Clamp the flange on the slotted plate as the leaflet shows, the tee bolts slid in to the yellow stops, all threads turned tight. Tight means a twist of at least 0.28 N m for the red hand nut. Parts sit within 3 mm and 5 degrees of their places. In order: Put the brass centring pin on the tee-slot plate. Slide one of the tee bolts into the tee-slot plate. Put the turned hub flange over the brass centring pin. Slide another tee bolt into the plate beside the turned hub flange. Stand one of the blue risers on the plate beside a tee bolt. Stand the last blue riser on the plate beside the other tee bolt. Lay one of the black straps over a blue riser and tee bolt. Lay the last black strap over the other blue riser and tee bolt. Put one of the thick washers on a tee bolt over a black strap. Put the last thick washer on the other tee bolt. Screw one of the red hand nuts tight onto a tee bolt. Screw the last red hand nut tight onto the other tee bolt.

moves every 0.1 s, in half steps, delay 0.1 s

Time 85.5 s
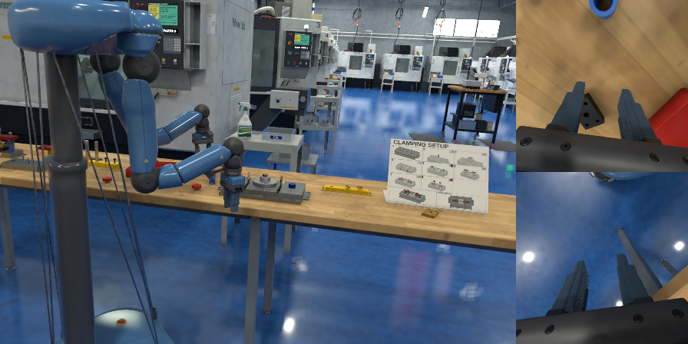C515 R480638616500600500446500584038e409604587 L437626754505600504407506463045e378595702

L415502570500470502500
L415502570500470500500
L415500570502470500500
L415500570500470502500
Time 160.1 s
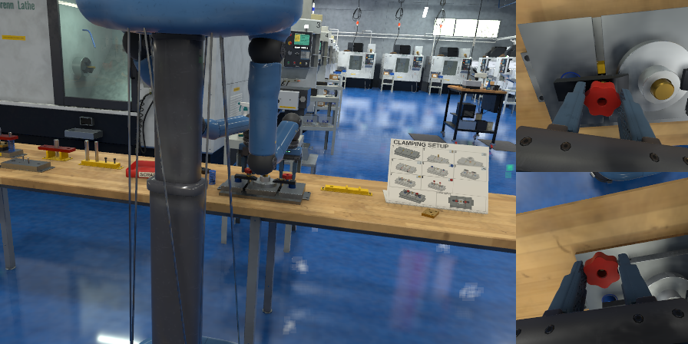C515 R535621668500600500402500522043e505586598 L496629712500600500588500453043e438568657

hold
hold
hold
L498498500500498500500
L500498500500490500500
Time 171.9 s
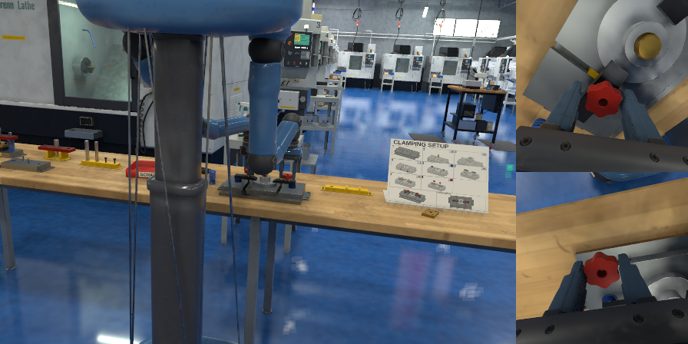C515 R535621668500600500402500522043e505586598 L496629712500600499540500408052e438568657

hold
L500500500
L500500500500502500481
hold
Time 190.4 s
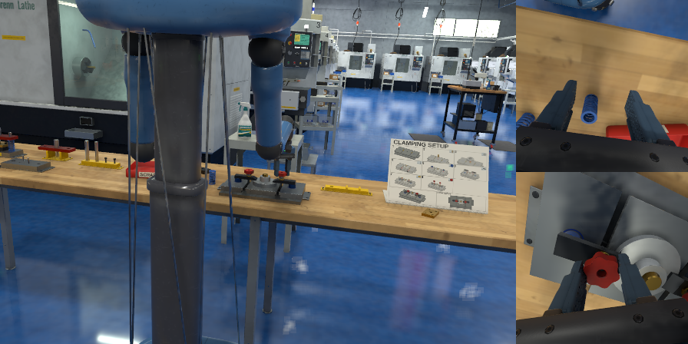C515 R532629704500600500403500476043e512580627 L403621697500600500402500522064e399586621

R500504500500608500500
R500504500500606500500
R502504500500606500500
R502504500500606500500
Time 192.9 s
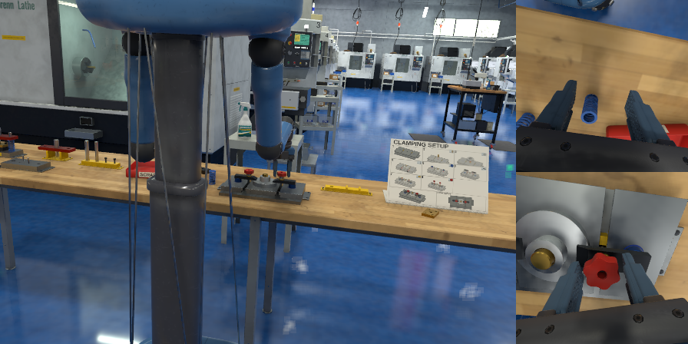C515 R532629704500600500600500509052e512580627 L403621697500600500402500522064e399586621

R500496498500486500500
R500496500500482500500
R500496502500482500500
R500498500500464500500
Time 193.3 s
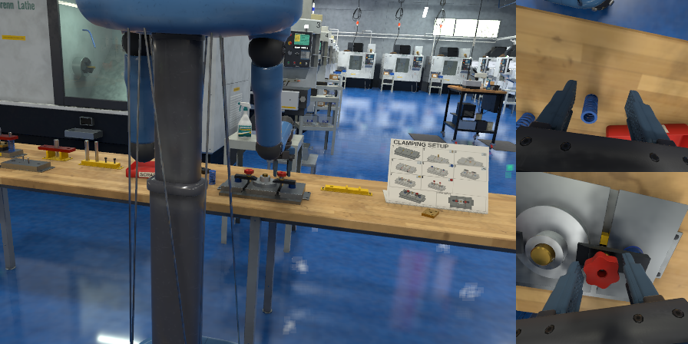C515 R532629704500600500598500520052e512580627 L403621697500600500402500522064e399586621

R500500500500430500500
R500500500500406500500
R500498500500398500500
R500498498500398500500
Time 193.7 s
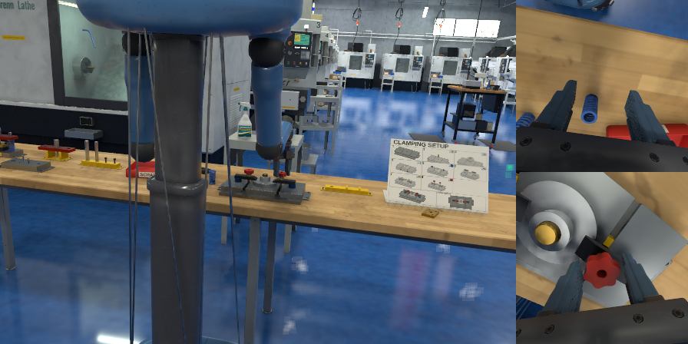C515 R532629704500600500579500561052e512580627 L403621697500600500402500522064e399586621

R500500500500398500500
R500500500500398500500
R500500500500396500500
R500500500500396500500
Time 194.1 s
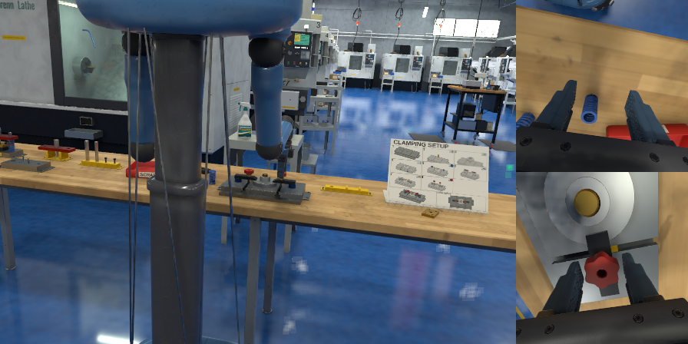C515 R532629704500600500514500599052e512580627 L403621697500600500402500522064e399586621

R500500500500398500500
R500498500500398500500
R500498498500398500500
R500500498500398500500
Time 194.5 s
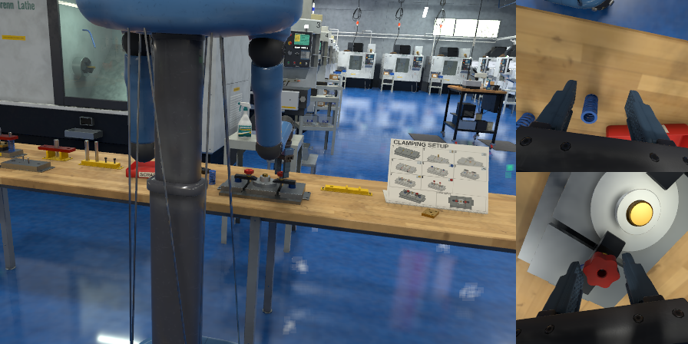C515 R532629704500600500432500574052e512580627 L403621697500600500402500522064e399586621

R500500500500396500500
R500500500500396500500
R500500500500398500500
R500500500500398500500
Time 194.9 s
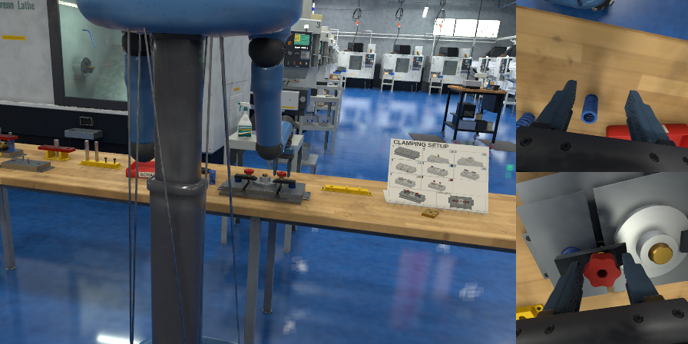C515 R532629704500600500401500514052e512580627 L403621697500600500402500522064e399586621

R500498500500398500500
R500498500500398498500
R500500500500398498500
R500500500500398500500
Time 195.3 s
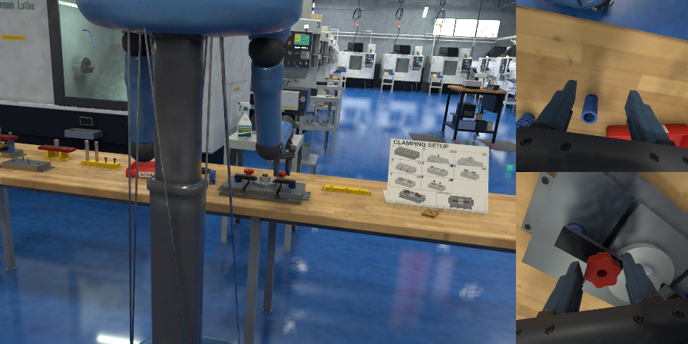C515 R533629704500600500420500440052e512580627 L403621697500600500402500522064e399586621

R500500500500396500500
R500500500500396500500
R500500498500398500500
R500498500500398500500
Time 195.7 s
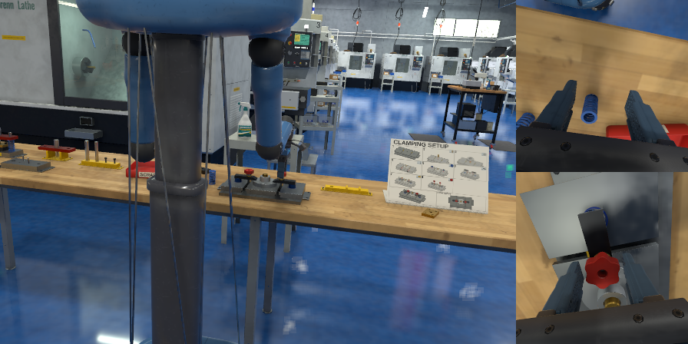C515 R533629704500600500485500401052e512580627 L403621697500600500402500522064e399586621

R500498500500398500500
R500500500500398500500
R500500498500398500500
R500500500500420500500
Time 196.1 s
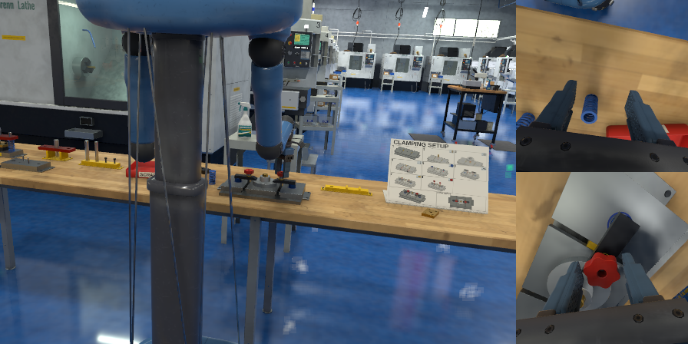C515 R533629704500600500559500419052e512580627 L403621697500600500402500522064e399586621

R500500500500462500500
hold
hold
R500500500500500500481
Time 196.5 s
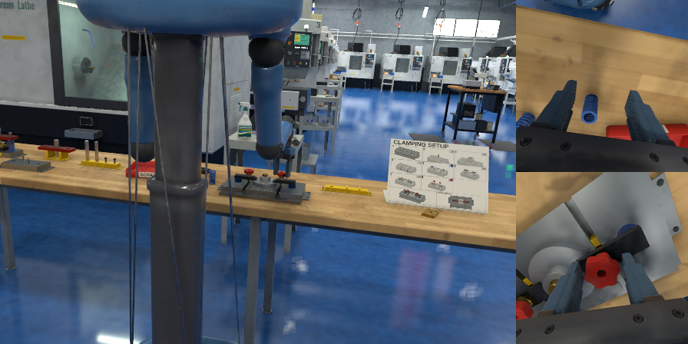C515 R533629704500600500584500445052e513580627 L403621697500600500402500522064e399586621

hold
hold
hold
R500498498
hold
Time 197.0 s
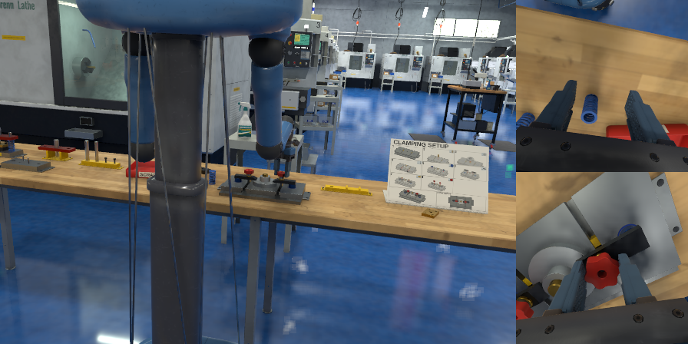C515 R533629704500600500584500446042e513580627 L403621697500600500402500522064e399586621

R500498500500508500500
R500498500500544500500
R500498500500584500500
R500500500500602500500
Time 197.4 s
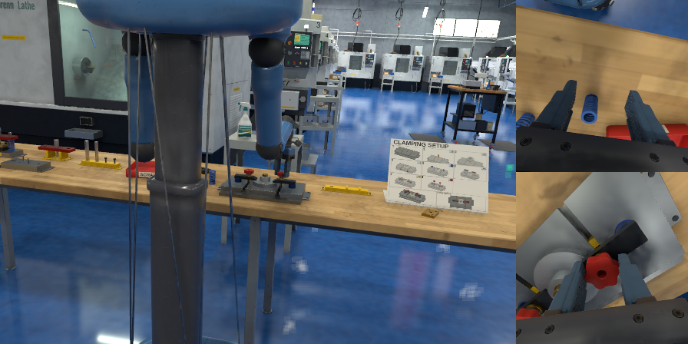C515 R533629704500600500569500428042e513580627 L403621697500600500402500522064e399586621

R500500500500606500500
R500500500500608500500
R500498500500606500500
R500498500500606498500
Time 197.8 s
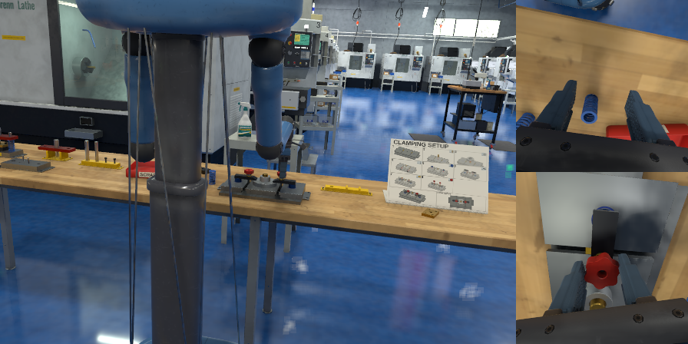C515 R533629704500600500486499401042e513580627 L403621697500600500402500522064e399586621

R500498500500606498500
R500498500502606500500
R500500500502606500500
R500500502500606500500
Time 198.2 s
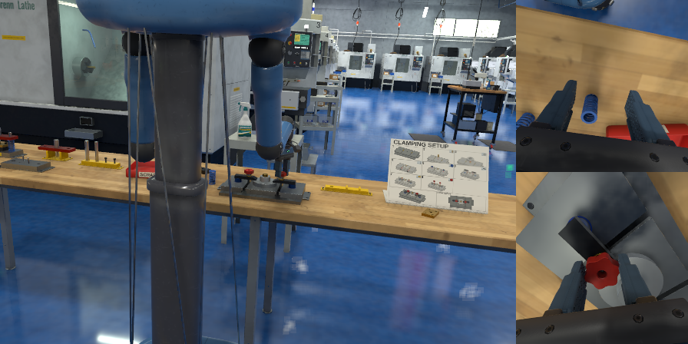C515 R532629704500600500425500434042e512580627 L403621697500600500402500522064e399586621

R500498502500606500500
R500498500500606500500
R500500500500606498500
R502500500500606498500
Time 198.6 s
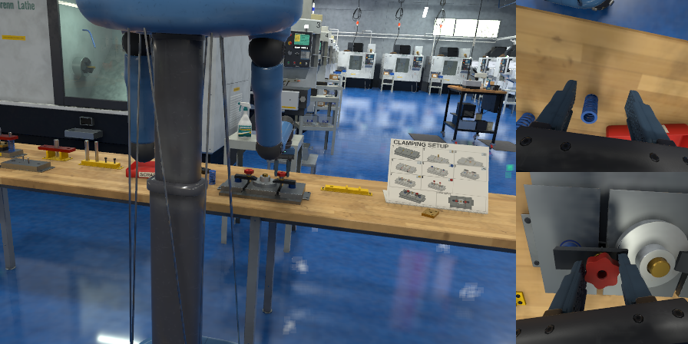C515 R532629704500600499402500518042e512580627 L403621697500600500402500522064e399586621

R502498500502606500500
R502498500502606500500
R502500500500606498500
R502500500500606498500
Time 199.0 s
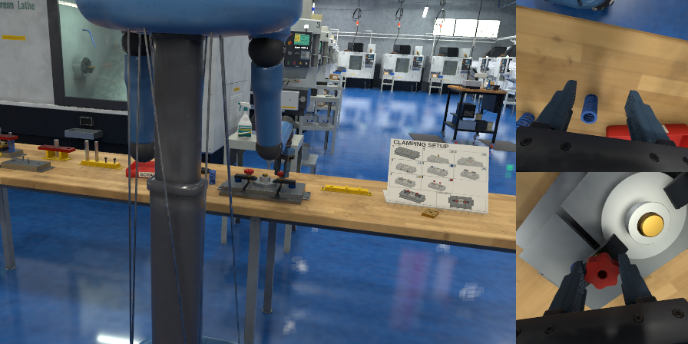C515 R532629704499600500437500578042e512580627 L403621697500600500402500522064e399586621

R502500500500606498500
R502500500500606500500
R502500500500606500500
R502500500500606500500
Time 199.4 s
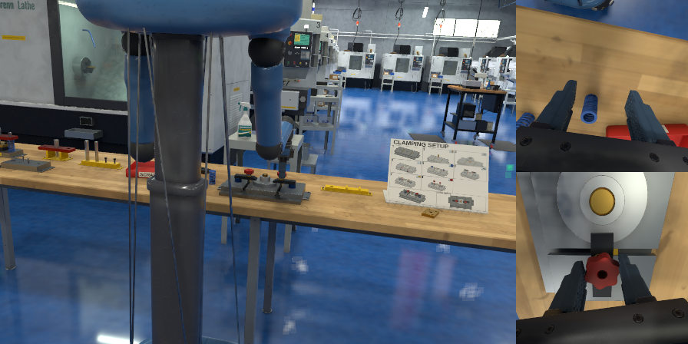C515 R532629704499600500512500599042e512580627 L403621697500600500402500522064e399586621

R500500500500608498500
R500500500500606498500
R500498498500606500500
R502498498500606500500
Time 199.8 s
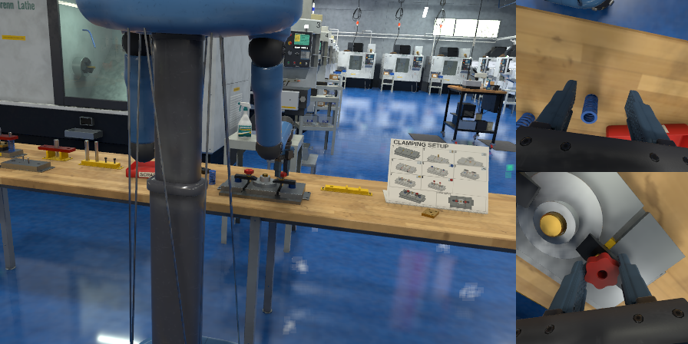C515 R532629704500600500580500560042e512580627 L403621697500600500402500522064e399586621

R500498500500600500500
R500498500500562500500
hold
hold
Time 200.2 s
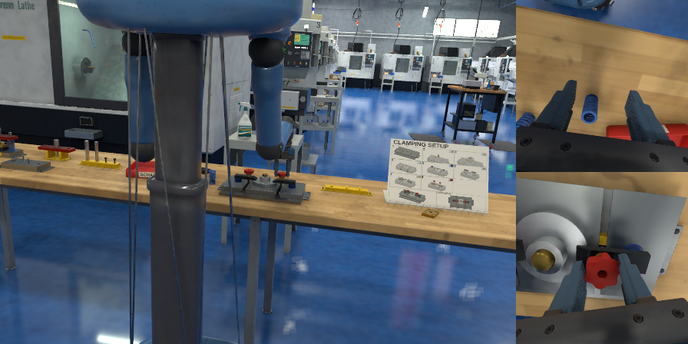C515 R533629704500600500600500506042e512580627 L403621697500600500402500522064e399586621

hold
R500498500500500500510
hold
hold
hold
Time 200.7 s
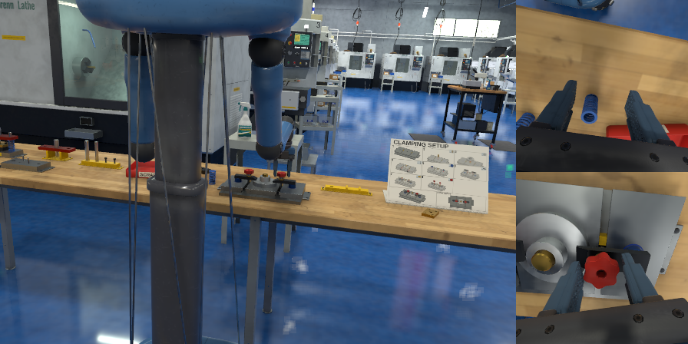C515 R533629704500600500600500506052e512580627 L403621697500600500402500522064e399586621

R500500498500496500500
R500500498500488500500
R500500500500482500500
R500500500500482500500
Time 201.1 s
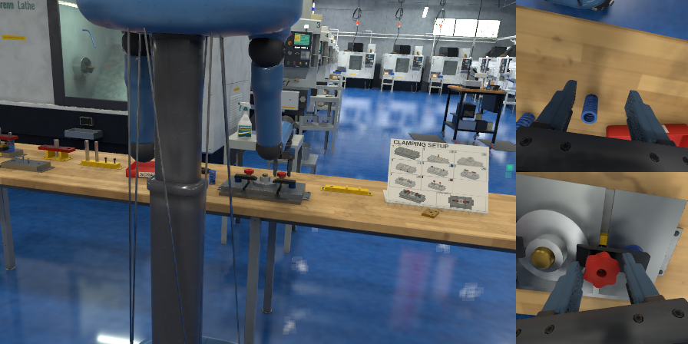C515 R533629704500600500599500512052e512580627 L403621697500600500402500522064e399586621

R500500500500464498500
R500500500500430498500
R498500500500406500500
R500500500500398500500
